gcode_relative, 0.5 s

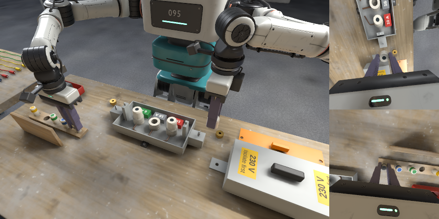R 564 -196 43, 0 0 -100, 4 -100 0, 20. L 415 248 134, 0 0 -100, -100 0 0, 34. Base. Camera 807 294 521, -65 -34 -68, -45 89 -2

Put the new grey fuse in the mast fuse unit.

T1 G91 G1 X-11.2 Y19.7 Z88.0 A0.0 B0.0 C0.0 S14.4
T2 G91 G1 X0.0 Y0.0 Z0.0 A0.0 B0.0 C0.0 S24.5
